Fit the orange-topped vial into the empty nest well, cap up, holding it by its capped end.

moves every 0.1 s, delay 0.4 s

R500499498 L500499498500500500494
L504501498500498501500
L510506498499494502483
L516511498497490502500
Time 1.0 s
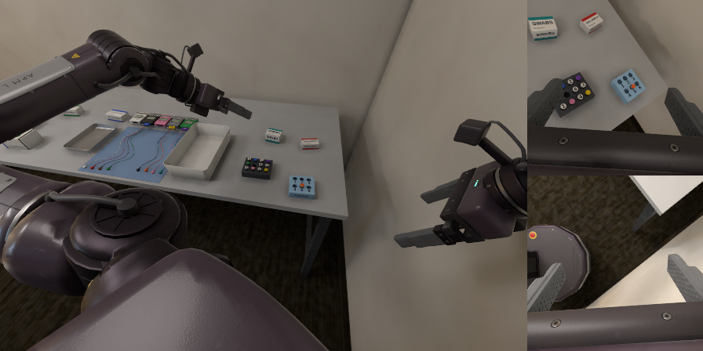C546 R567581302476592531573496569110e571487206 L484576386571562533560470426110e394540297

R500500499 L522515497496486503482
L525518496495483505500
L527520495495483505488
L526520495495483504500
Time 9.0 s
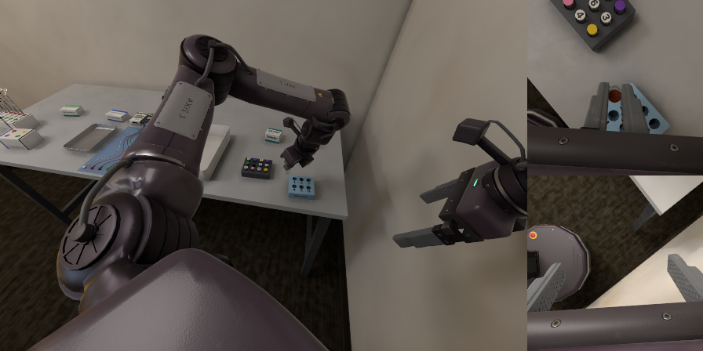C546 R566581302476592531573496569110e570487205 L521629388476591534582501557012e475535349

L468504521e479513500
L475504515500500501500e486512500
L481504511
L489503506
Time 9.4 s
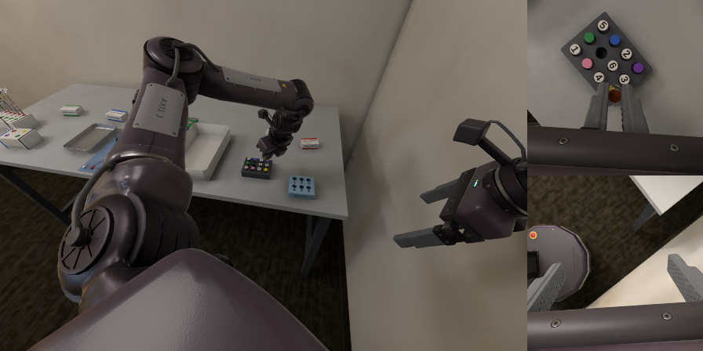C546 R566581302476592531573496569110e570487205 L502630401475591533582502557012e460536350

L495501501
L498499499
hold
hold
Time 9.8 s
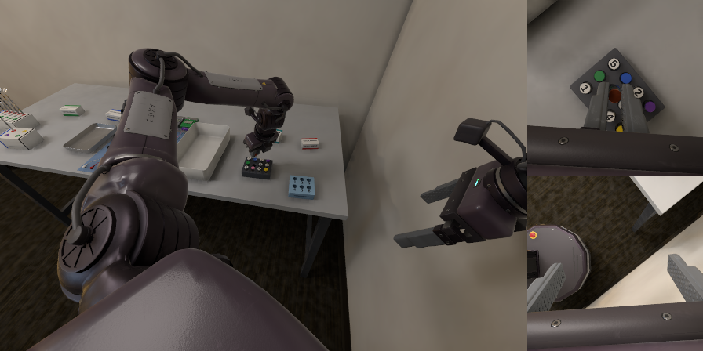C546 R566581302476592531573496569110e570487205 L492632408475591533582502557012e452540350

L500499498497500498500
L501499497495500496500
L500499497494500496500
L500498497494500497500
L500499497496500498500
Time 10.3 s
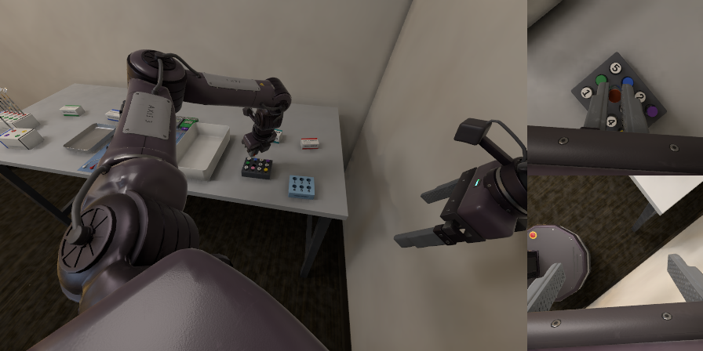C546 R566581302476592531573496569110e570487205 L491632409475591533582502557012e451540350

hold
hold
hold
L500500498
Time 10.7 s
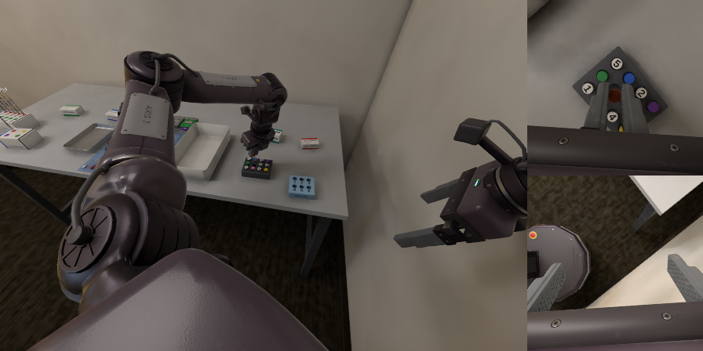C546 R566581302476592531573496569110e570487205 L491632408479595525583503556012e450541350

L500502498
L500504499
L500504499
L500504498
L499503498
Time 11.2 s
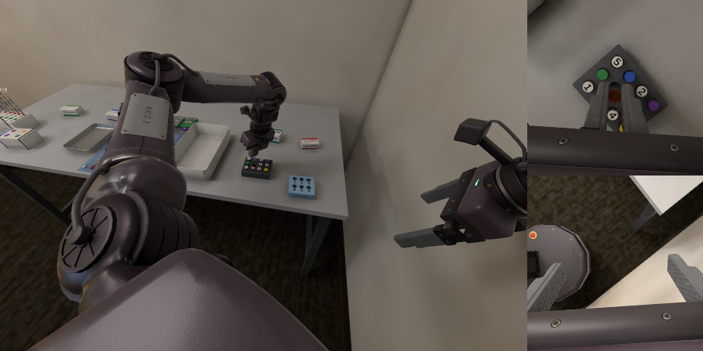C546 R566581302476592531573496569110e570487205 L492633408480595524583503556012e450541350

L499503499
L500504499
L500504498
L500504498e503507502
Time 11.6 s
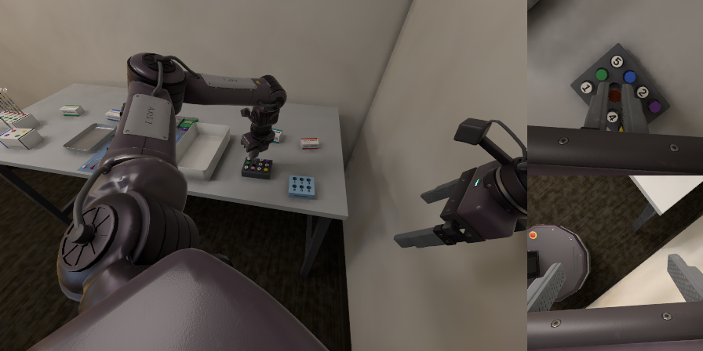C546 R566581302476592531573496569110e570487205 L492635408480595524583503556012e451542350

L499504499e502509502
L499504499e502506501
L500504498500500499500e503503501
L500503498e505503502
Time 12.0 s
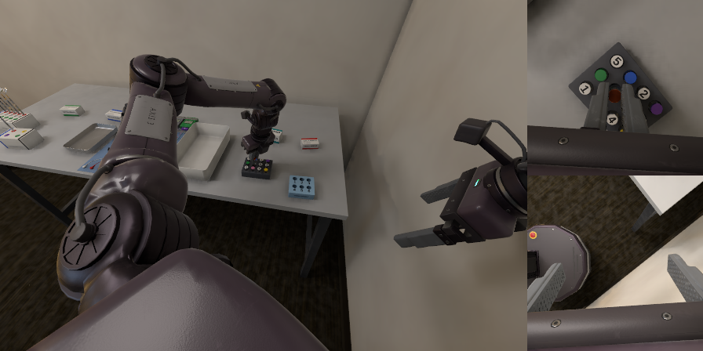C546 R566581302476592531573496569110e570487205 L492637408480595524583503556012e451542350

L500503498500500500500e506503502
L500504498e506504502
L500504499
L500504499
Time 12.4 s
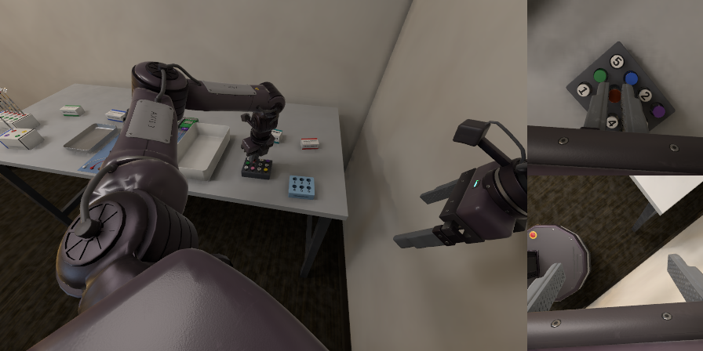C546 R566581302476592531573496569110e570487205 L492640408480595523582503556012e451545350

L500503499
L500502498
L500501498
hold
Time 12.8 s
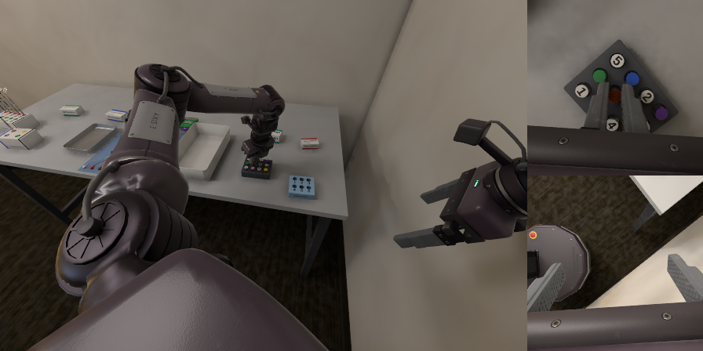C546 R566581302476592531573496569110e570487205 L492642408480595523582503556012e451546351

L499499499
hold
hold
hold
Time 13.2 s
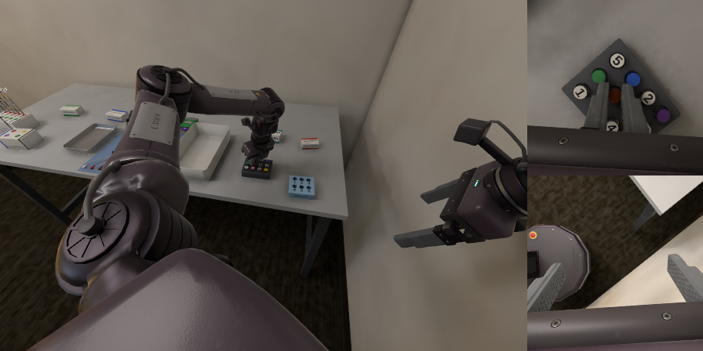C546 R566581302476592531573496569110e570487205 L492644408480595523583503556012e452547351

L500499498500500500510
hold
hold
hold
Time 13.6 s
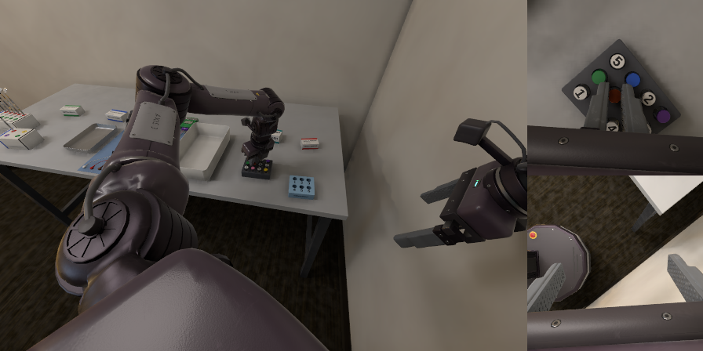C546 R566581302476592531573496569110e570487205 L492644408480595523582503556012e452547351

hold
hold
L500496499
L500490499
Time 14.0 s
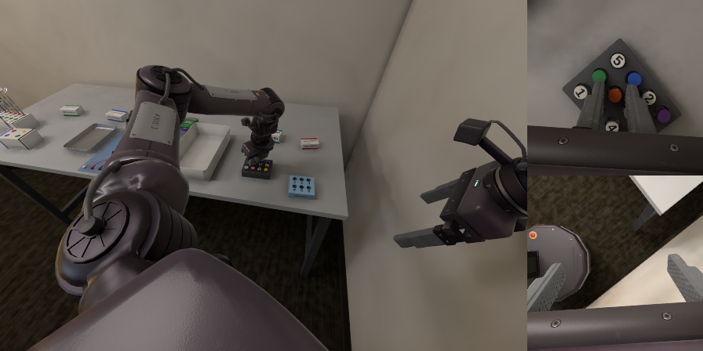C546 R566581302476592531573496569110e570487205 L492644408481595523583503556022e452547351

L500482498
L500475497
L502469495500500500527
L504465492
L506467490500500500540
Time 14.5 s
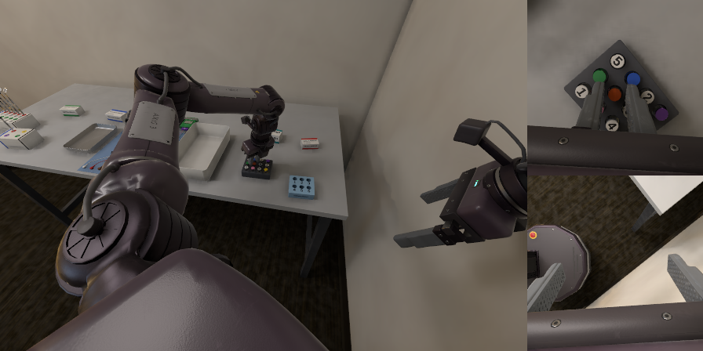C546 R566581302476592531573496569110e570487205 L492641408480595523582503556022e451546350

L507474490500500500540e504487499
L504483492500499501540
L502492496500499501538
L500498497
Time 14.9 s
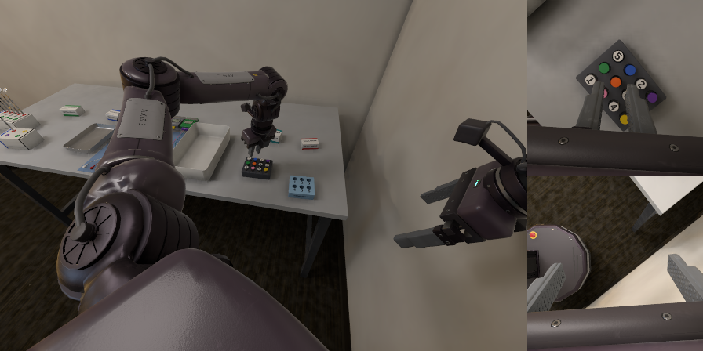C546 R566581302476592531573496569110e570487205 L493627406481595523583503556022e448543349

hold
hold
hold
hold
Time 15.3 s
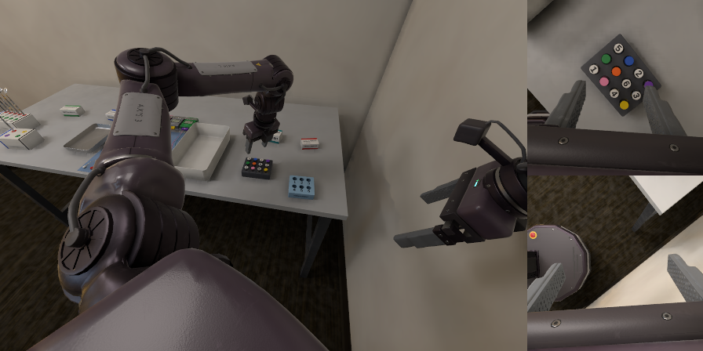C546 R566581302475592531573496569110e570487205 L495622403480595523582504557068e448539349

hold
L500499499
hold
hold
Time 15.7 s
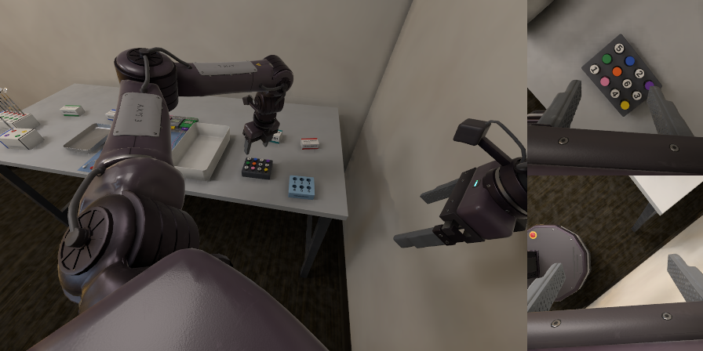C546 R566581302476592531573496569110e570487205 L495622403480595523582504557070e449539349

hold
hold
hold
hold
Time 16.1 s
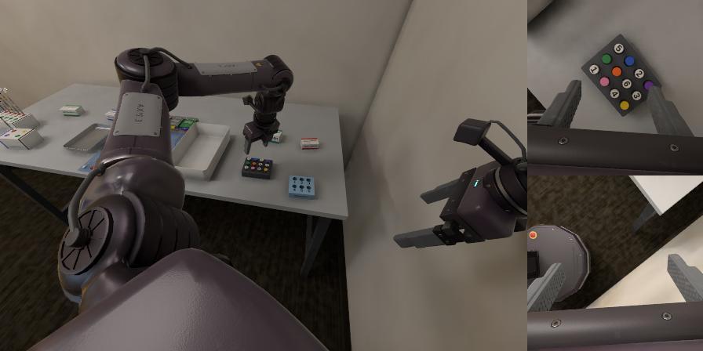C546 R566581302476592531573496569110e570487205 L495622403480595523582504557070e449539349

done
